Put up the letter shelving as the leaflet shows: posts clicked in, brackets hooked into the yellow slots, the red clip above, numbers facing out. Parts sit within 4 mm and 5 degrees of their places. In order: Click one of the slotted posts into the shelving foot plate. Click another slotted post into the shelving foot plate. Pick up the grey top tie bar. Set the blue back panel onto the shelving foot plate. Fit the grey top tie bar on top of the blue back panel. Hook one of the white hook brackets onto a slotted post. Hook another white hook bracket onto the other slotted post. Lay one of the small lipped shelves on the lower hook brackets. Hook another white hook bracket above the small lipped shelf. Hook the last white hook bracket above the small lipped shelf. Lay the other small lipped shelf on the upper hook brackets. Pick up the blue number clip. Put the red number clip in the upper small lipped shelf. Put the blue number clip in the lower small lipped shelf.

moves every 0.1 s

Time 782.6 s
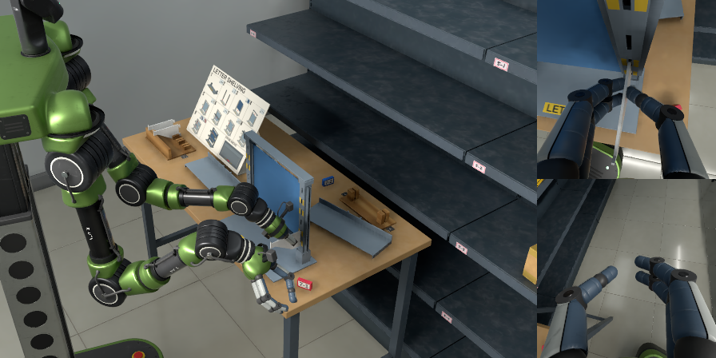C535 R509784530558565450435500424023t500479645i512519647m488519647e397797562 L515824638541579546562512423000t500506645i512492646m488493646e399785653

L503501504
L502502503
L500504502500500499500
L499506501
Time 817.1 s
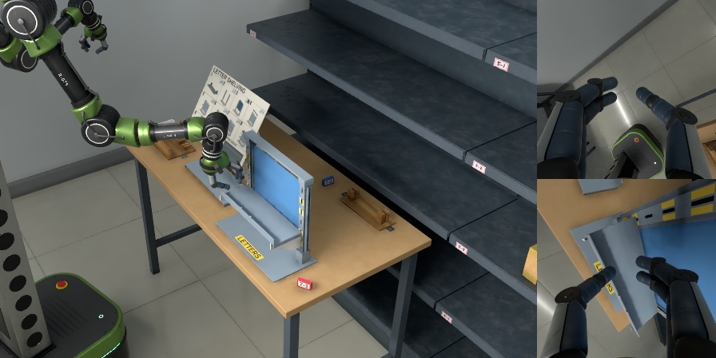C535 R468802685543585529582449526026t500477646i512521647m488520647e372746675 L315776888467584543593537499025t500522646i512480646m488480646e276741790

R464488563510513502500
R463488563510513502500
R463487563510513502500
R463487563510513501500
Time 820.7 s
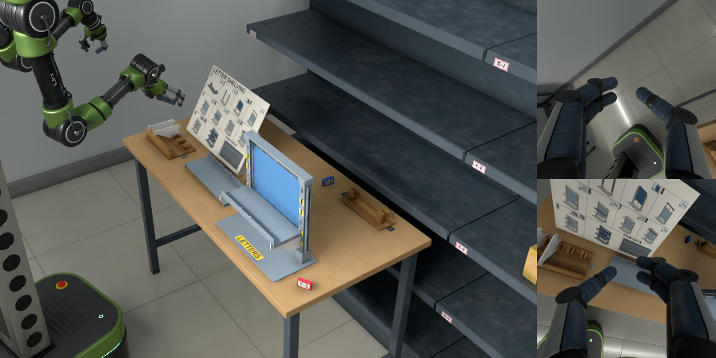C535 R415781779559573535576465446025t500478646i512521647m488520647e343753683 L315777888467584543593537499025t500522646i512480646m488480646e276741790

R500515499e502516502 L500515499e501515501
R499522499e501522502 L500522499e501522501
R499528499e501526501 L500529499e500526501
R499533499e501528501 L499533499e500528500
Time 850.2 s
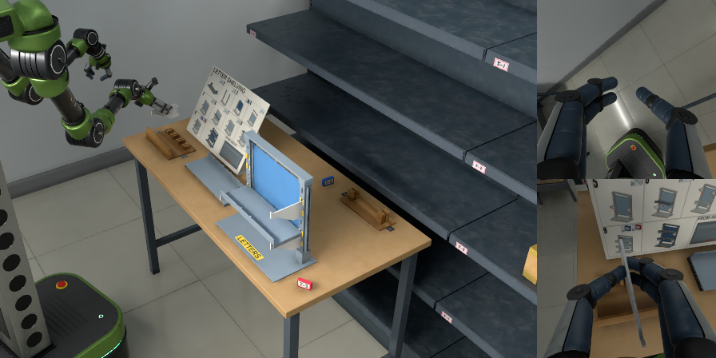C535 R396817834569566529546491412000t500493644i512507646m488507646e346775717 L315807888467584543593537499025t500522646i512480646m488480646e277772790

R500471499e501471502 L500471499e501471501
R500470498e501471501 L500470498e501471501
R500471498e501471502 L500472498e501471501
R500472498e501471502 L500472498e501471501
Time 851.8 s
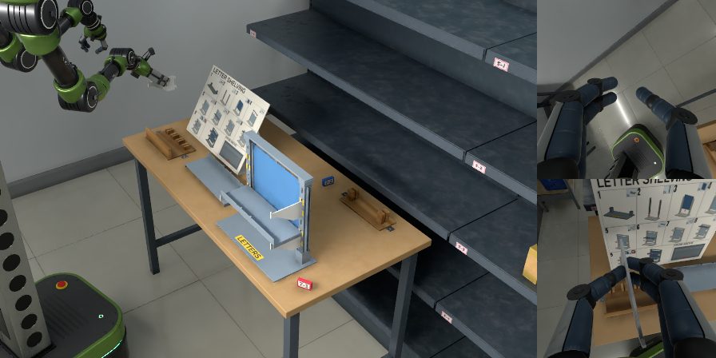C535 R396787834569566529546490412000t500493644i512507646m488507646e346743717 L315777888467584543593537499025t500522646i512480646m488480646e276741790

hold
R504499491
R509500482
R516501470500501500500
R522502461500502500500
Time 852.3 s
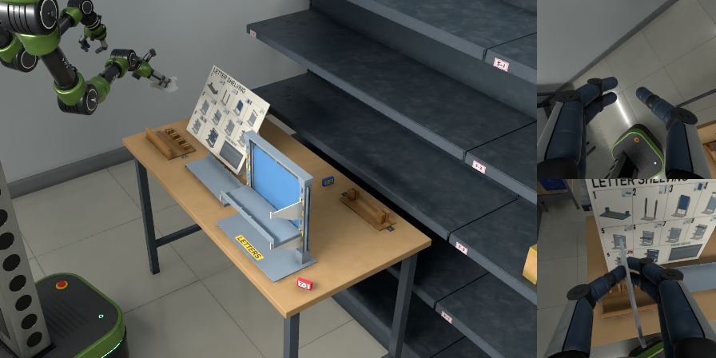C535 R398787830569566529546491412000t500493644i512507646m488507646e347744714 L315777888467584543593537499025t500522646i512480646m488480646e276741790

R527502451500503501500
R530503443500503501500
R532503439500504501500
R533503437500504500500
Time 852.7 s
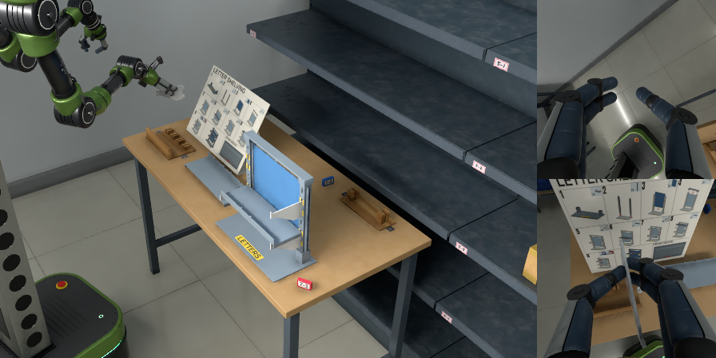C535 R406788816569567527544491411000t500493644i512507646m488507646e346749701 L315776888467584543593537499025t500522646i512480646m488480646e276741790

R534503436500504500500 L500499498
R534503436500504500500
R534503436500504500500
R533503436500505500500
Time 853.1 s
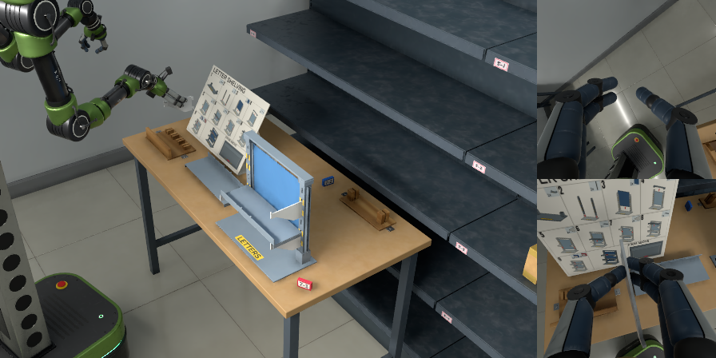C535 R418789793570567524540491409000t500493644i512507646m488507646e344752688 L315776888467584543593537499025t500522646i512480646m488480646e276741790

R532502436500505500500
R532502435500505500500t500523487i500477487
R532502435499505500500
R531502435499505500500
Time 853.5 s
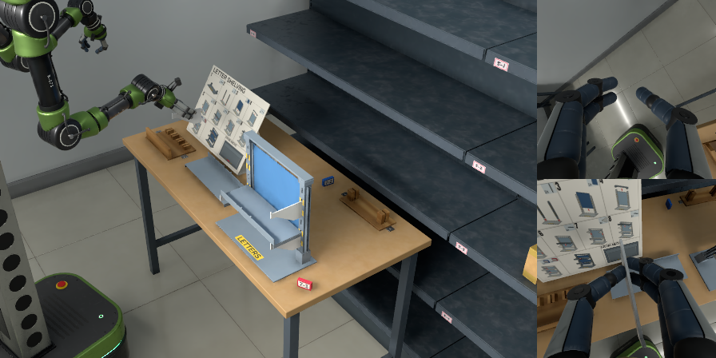C535 R429790772571568521535492407000t500493644i512506646m488507646e339753678 L315776888467584543593537499025t500522646i512480646m488480646e276741790

R531502436499505500500
R531502436500505500500
R531502435500505500500
R531502435500505499500
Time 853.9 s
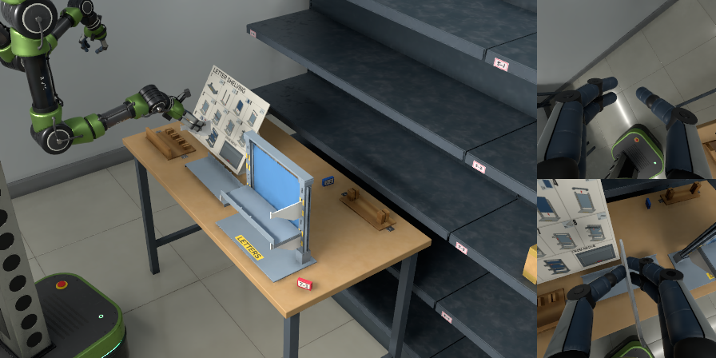C535 R438791754571568517531492405000t500493644i512506646m488507646e334753674 L315776888467584543593537499025t500522646i512480646m488480646e276741790

R530502435500505499500
R530502435500505499500
R529502434500506500500
R529502434500506500500
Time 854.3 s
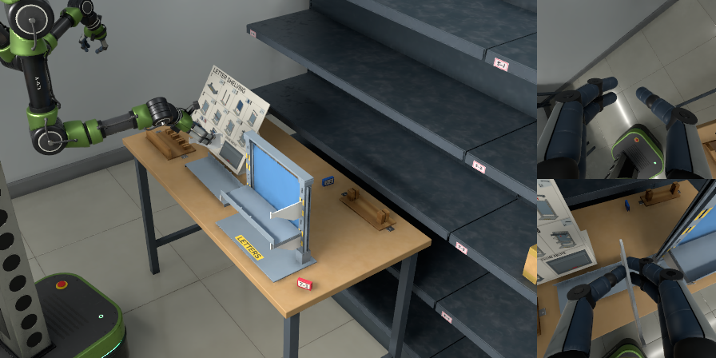C535 R449792731573567514526492404000t500493644i512506646m488507646e332753674 L315776888467584543593537499025t500522646i512480646m488480646e276741790

R529502435500505500500
R529502437500505499500
R527502441500505499500
R525502447500504499500
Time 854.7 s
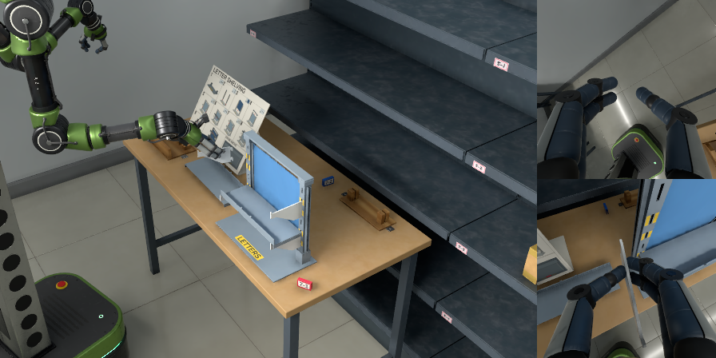C535 R458793710573567510520492402000t500493644i512506646m488507646e335753676 L315776888467584543593537499025t500522646i512480646m488480646e276741790

R524501461500503499500
R525500476
R524499491500502500500
R520499500
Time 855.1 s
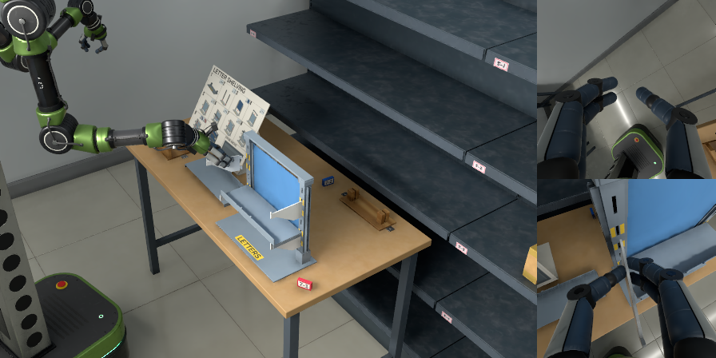C535 R466793700574567508518492402000t500493644i512506646m488507646e341753676 L315776888467584543593537499025t500522646i512480646m488480646e276741790

R512499503500501500500
hold
hold
hold
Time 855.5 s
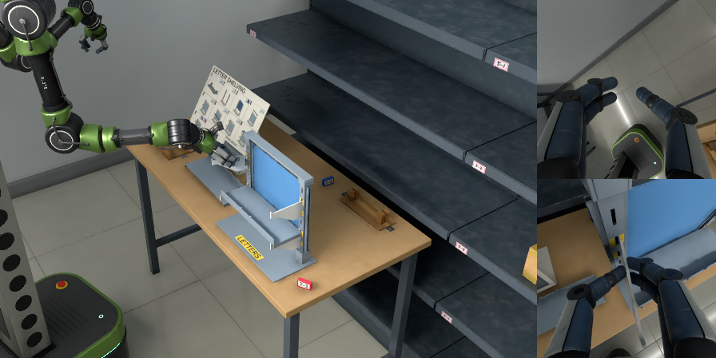C535 R469793701574567508517492402000t500493644i512506646m488507646e344753676 L315776888467584543593537499025t500522646i512480646m488480646e276741790

hold
hold
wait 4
R499500500
R500501501500501500500
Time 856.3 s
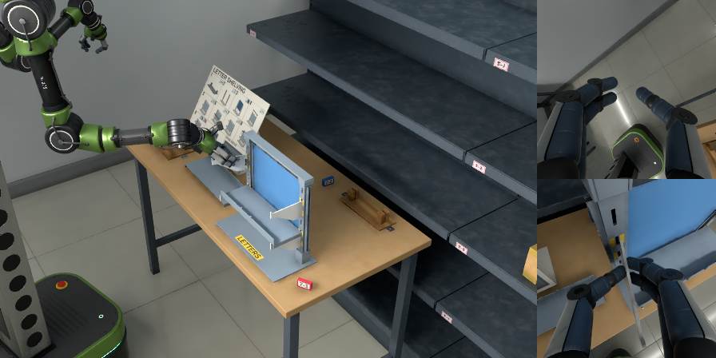C535 R469793701574567508517492402000t500493644i512506646m488507646e344753676 L315776888467584543593537499025t500522646i512480646m488480646e276741790

R501501502
R502500502
R502499501
R502499501
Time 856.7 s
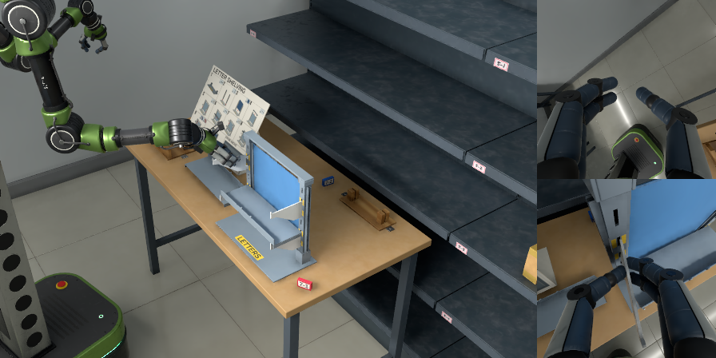C535 R470794702574567507516492402000t500493644i512506646m488507646e345753676 L315776888467584543593537499025t500522646i512480646m488480646e276741790

hold
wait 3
R499499500
hold
R498499501
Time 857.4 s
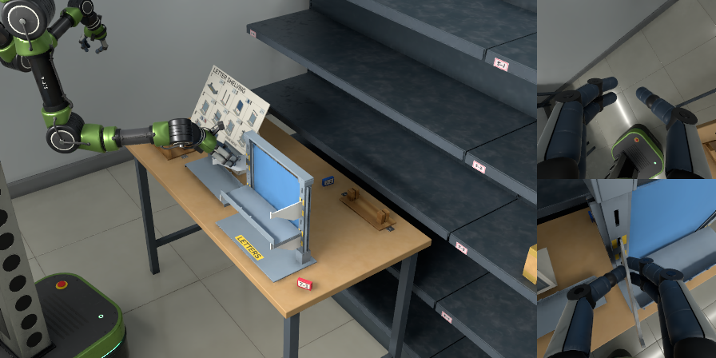C535 R470794702574567507516492402000t500493644i512506646m488507646e345753676 L315776888467584543593537499025t500522646i512480646m488480646e276741790

R497499502
R497499503500499500500
R498500502500497500500
R499500499500493500500
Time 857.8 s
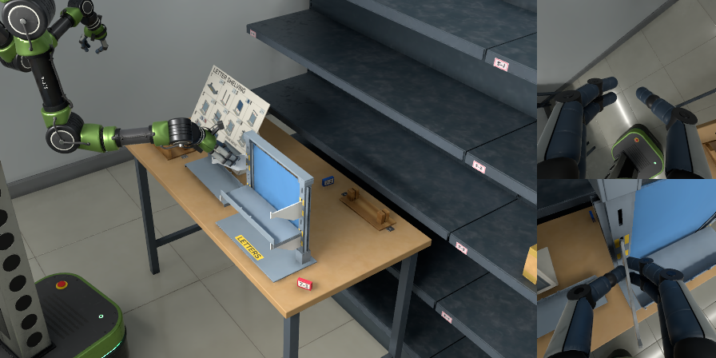C535 R470794703574567508517492402000t500493644i512507646m488507646e345753676 L315776888467584543593537499025t500522646i512480646m488480646e276741790

R501500495500487499500
R504499492499481499500
R506499490498479499500
R508499490498480499500
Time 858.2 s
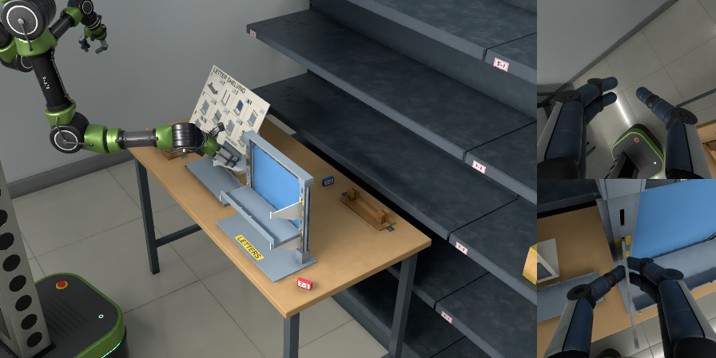C535 R471794702573566519533491406000t500492644i512506646m488506646e350752676 L315776887467584543593537499025t500522646i512480646m488480646e276741790

R506499493498486499500
R503499496
hold
hold
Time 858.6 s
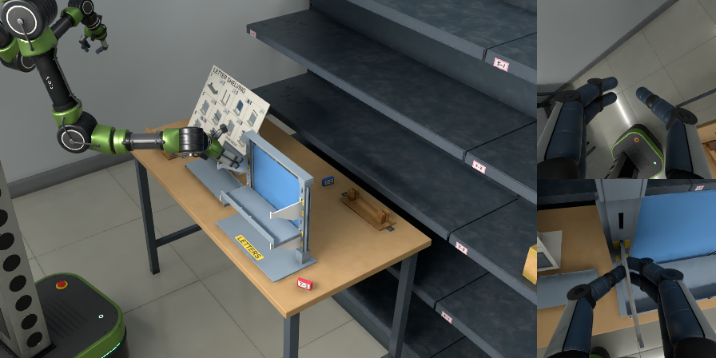C535 R472794700570566527544489411000t500492644i512506646m488506646e355751675 L315776888467584543593537499025t500522646i512480646m488480646e276741790

hold
hold
R499501499
R500502499500500501500
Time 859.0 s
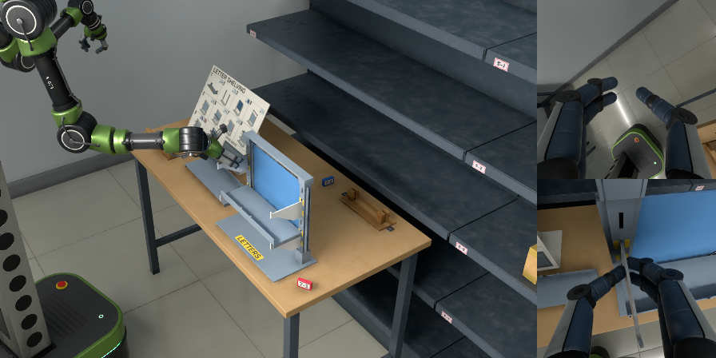C535 R472794700570566527544489411000t500492644i512506646m488506646e355751675 L315776888467584543593537499025t500522646i512480646m488480646e276741790

R500502500
R501501500499500501500t500523487i500476486
R502501502
R503501502
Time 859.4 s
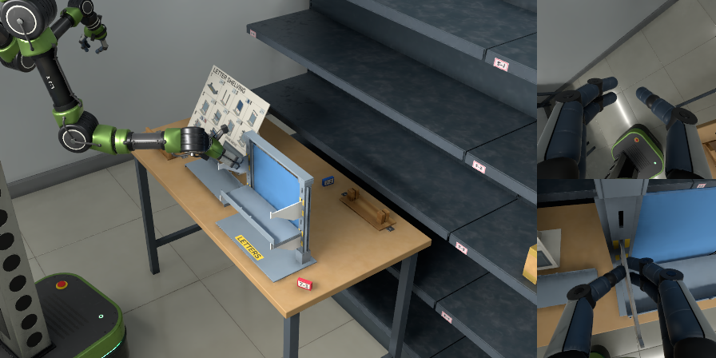C535 R473795701569567527545489411000t500492644i512506646m488506646e356751675 L315776888467584543593537499025t500522646i512480646m488480646e276741790

R503502502
R502503501
R500505500
R499506499501500499500
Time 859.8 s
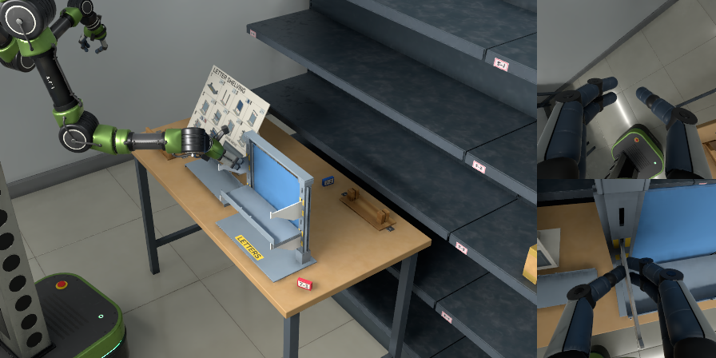C535 R473796701569567527545489411000t500492644i512506646m488506646e356751675 L315776887467584543593537499025t500522646i512480646m488480646e276741790

R497503497
R495500496
hold
R496499497
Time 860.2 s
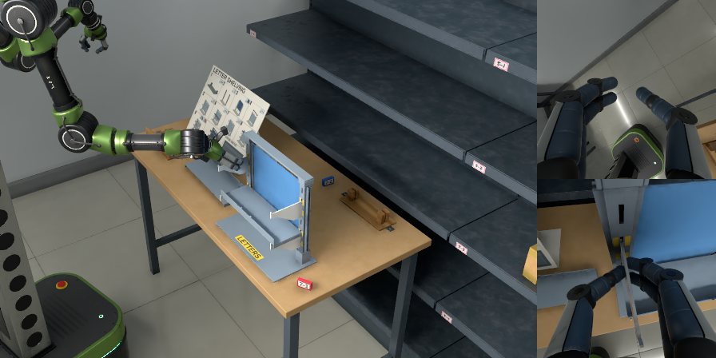C535 R473796701570566527545489411000t500492644i512506646m488506646e355751675 L315776888467584543593537499025t500522646i512480646m488480646e276741790

hold
hold
R498499499t500518491i500482490m500484491
R499499500t500506497i500494497m500494497
R494495497t500499500i500501500m500501500
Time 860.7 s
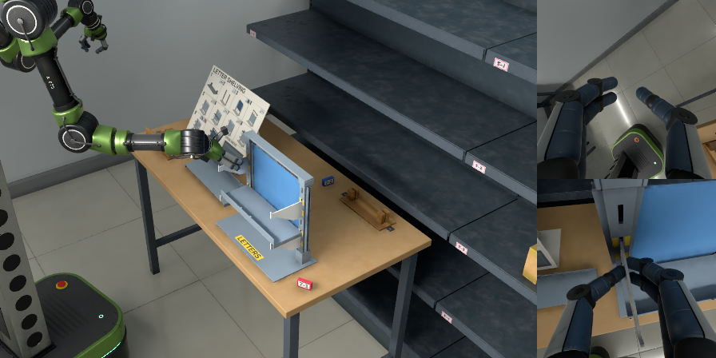C535 R473796700570566527545489411000t500491645i512507646m488507646e355751675 L315776888467584543593537499025t500522646i512480646m488480646e276741789

R489489493t500498500i500502500m500502500
R482481488t500497500i500503500m500503500
R480471487t500497500i500504500m500504500
R486458494t500489500i500511500m500511500
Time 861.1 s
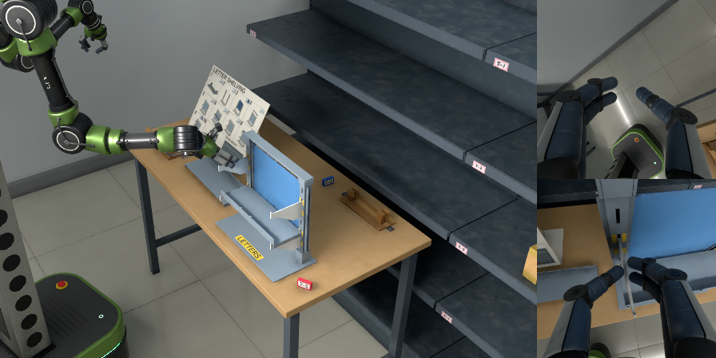C535 R468790697570566527544489411006t500487645i512511646m488511646e351752675 L315776887467584543593537499025t500522646i512480646m488480646e276741790

R496447505500500499500t500491500
R506440515i500508500
R513438522
R521442528
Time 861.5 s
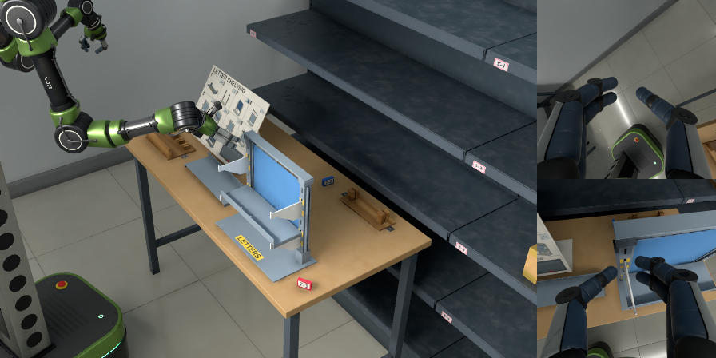C535 R470771702570566527544489411023t500479645i512520646m488520646e353752675 L315776888467584543593537499025t500522646i512480646m488480646e276741790

R528448534
R534460538
R536471540
R534481538
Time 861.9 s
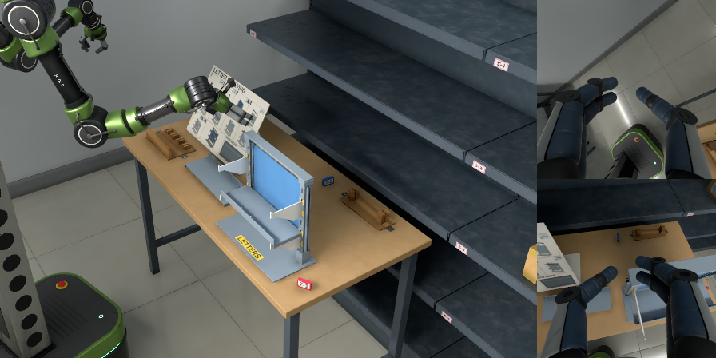C535 R481759714570566527544489411024t500479645i512520646m488520646e366748677 L315776888467584543593537499025t500522646i512480646m488480646e276741790

R530486534
R524489527
R518491521
R511494512
